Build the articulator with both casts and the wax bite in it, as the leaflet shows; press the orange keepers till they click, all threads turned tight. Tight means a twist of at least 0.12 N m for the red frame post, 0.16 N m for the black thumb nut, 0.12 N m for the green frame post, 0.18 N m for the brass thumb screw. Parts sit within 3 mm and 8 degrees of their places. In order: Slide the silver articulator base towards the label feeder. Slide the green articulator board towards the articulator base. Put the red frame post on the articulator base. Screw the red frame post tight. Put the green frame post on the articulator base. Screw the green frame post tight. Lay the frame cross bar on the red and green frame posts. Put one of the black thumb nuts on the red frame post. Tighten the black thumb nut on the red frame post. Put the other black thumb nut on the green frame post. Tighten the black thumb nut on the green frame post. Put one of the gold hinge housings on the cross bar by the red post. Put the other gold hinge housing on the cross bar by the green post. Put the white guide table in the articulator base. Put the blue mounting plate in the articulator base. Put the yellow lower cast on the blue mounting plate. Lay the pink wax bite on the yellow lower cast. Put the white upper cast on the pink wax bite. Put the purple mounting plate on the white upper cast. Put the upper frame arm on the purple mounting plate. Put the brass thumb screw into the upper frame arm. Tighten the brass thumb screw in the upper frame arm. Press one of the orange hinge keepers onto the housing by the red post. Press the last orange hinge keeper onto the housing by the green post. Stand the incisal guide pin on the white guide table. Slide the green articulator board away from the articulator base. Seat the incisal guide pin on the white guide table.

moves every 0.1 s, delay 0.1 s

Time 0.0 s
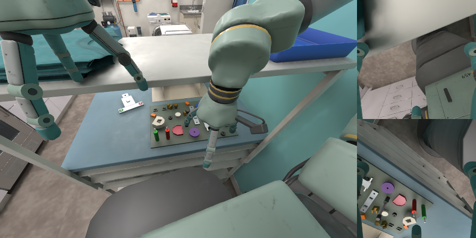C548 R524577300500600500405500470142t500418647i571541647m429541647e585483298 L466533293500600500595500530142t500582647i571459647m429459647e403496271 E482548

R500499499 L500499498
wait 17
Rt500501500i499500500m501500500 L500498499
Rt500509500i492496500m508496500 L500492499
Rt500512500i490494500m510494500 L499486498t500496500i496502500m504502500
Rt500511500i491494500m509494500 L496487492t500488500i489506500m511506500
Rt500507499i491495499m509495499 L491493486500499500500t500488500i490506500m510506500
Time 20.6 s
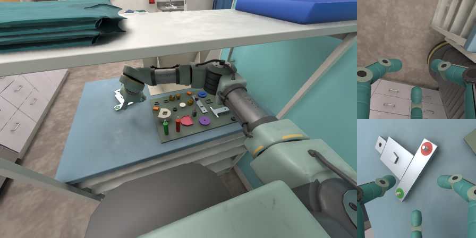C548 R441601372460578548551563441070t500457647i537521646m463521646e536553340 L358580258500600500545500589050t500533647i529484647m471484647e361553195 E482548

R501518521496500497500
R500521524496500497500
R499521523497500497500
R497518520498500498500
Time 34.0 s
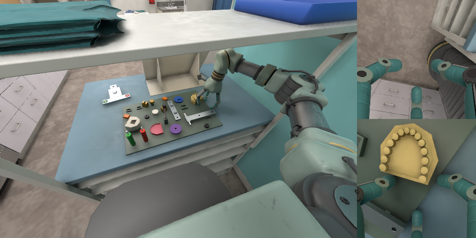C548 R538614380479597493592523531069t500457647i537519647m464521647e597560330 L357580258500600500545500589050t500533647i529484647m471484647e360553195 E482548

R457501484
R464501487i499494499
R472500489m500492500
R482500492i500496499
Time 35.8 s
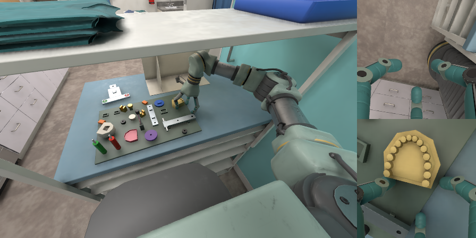C548 R509613372478597493594523527074t500457647i537525646m462530646e581561337 L357579258500600500545500589050t500533647i529484647m471484647e360552195 E482548

R456502485i501492500m502478500
R457502485m501477499
R459502486m502480499
R465502488m501480499
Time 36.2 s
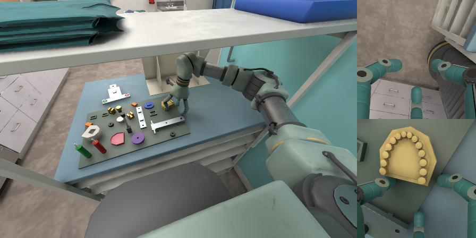C548 R497613368478597493594523527070t500457647i538519646m464525647e572561340 L357579258500600500545500589050t500533647i529484647m471484647e360552195 E482548

R472501490500501502500i499503500
R480501492i499504500
Ri500504500
R498500498m500485498
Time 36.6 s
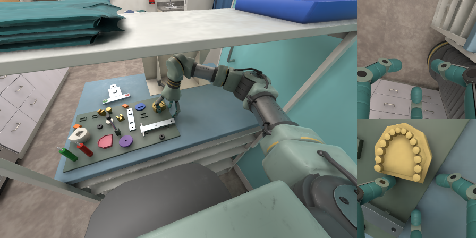C548 R488613365478597493594523527068t500457647i537519646m463520647e565562341 L358579258500600500545500589050t500533647i529484647m471484647e361552195 E482548

R509498502i500502500e509504498
R514496503e511504498
R512496503i501502501m500489498
Rm499493499
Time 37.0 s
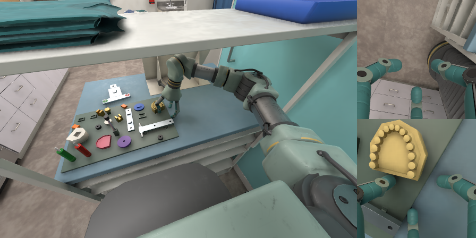C548 R489614365477597493593524527067t500457647i537521646m462511646e567563340 L358580258500600500545500589050t500533647i529484647m471484647e361553195 E482548

Rm499501500
Rm499510501
Rm499512501
Rm500511501
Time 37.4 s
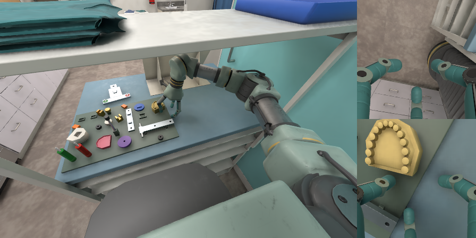C548 R491613366477597493593524526068t500457647i538522647m462509646e569563340 L358580258500600500545500589050t500533647i529484647m471484647e361553195 E482548

Rm501507501
R502498499m501504500
R503498500
Rm500501500
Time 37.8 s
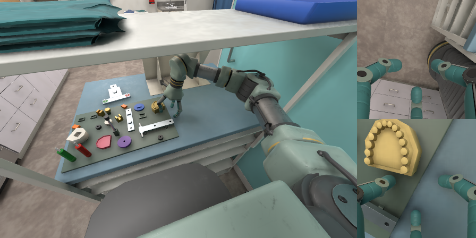C548 R491613366476597493593524526070t500457647i538522647m463521647e569563340 L358580258500600500545500589050t500533647i529484647m471484647e361553195 E482548

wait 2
R501499499
hold
R503498498
R512496495499503498500
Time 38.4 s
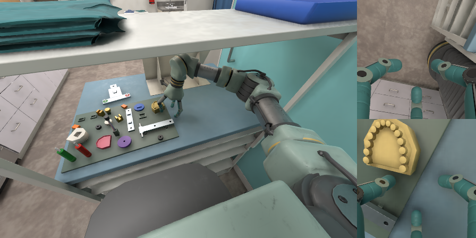C548 R491613366476597493593524526070t500457647i538522647m463521647e569563340 L358580258500600500545500589050t500533647i529484647m471484647e361553195 E482548

R524492490498506496500
R538488483498508495500
R548486477499508495500
R553486473500507495500
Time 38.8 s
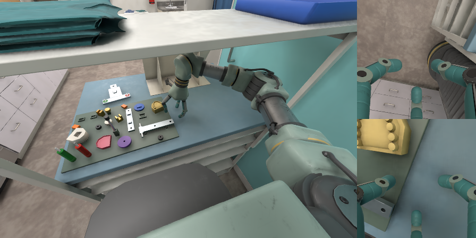C548 R499611362480598493596521520070t500457647i538522647m463521647e574562339 L358580258500600500545500589050t500533647i529484647m471484647e361553195 E482548

R554487472501506496500
R553489471502505496500
R553491471503504496500
R554493470503503496500
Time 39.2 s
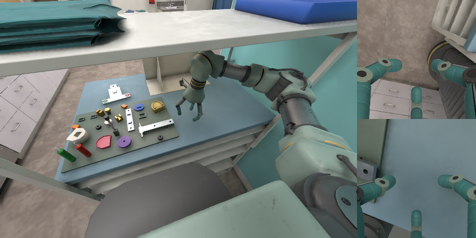C548 R517607353484599496598516513070t500457647i538522647m463521647e590559334 L358580258500600500545500589050t500533647i529484647m471484647e361553195 E482548

R554495470503503496500
R555496470503502495500
R554497470504502495500
R554498470503501494500
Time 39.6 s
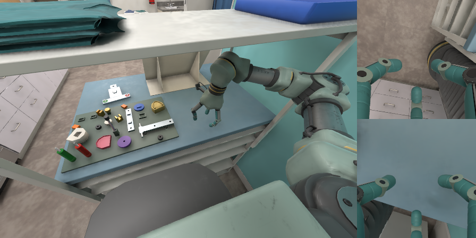C548 R535605344489599501599511510070t500457647i538522647m463521647e606556325 L358580258500600500545500589050t500533647i529484647m471484647e361553195 E482548

R554499470503500494500
R554499470502498495500
R554499470501497495500
R554499471500496496500
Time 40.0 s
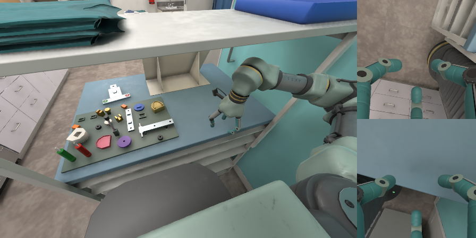C548 R553605334495600505599504511070t500457647i538522647m463521647e621555312 L358580258500600500545500589050t500533647i529484647m471484647e361553195 E482548

R554499471500496496500
R554499471499495497500
R554499471498494497500
R554498471497493498500
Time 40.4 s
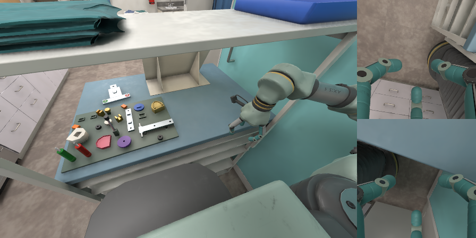C548 R571605325499600505599500516070t500457647i538522647m463521647e633554294 L357580258500600500545500589050t500533647i529484647m471484647e360553195 E482548

R552498472497492498500
R545498475497493499500
R535498481497494499500
R522498488
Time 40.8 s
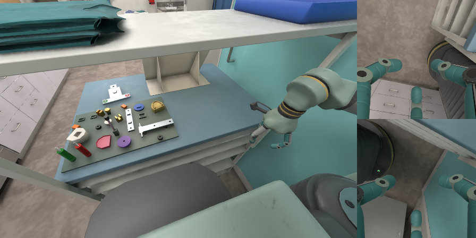C548 R587605316500600501597500524070t500457647i538522647m463521647e641553273 L357580258500600500545500589050t500533647i529484647m471484647e360552196 E482548

hold
hold
R501499499500500500500
hold
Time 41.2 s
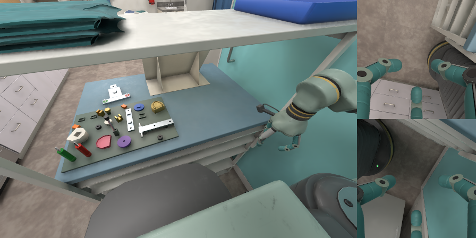C548 R591605314500600500596500527070t500457647i538522647m463521647e643552267 L357580258500600500545500589050t500533647i529484647m471484647e360552196 E482548

hold
R500499499 E508499
E530495
E564490
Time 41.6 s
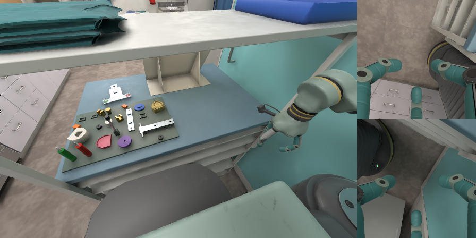C548 R592605313500600500597500525070t500457647i538522647m463521647e643552264 L358580260500600500546500589050t500533647i529484647m471484647e360552198 E483548

E598485
E624482
E636480
E633480
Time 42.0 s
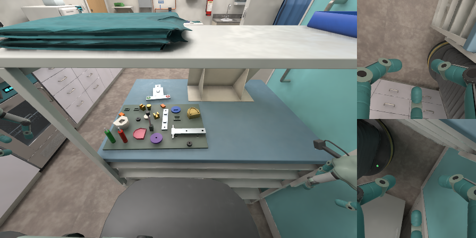C544 R617606271500600500599500486070t500457647i538522647m463521647e645554207 L380581313500600500577500564050t500533647i529484647m471484647e358554255 E506544

E613483
E579488
hold
hold
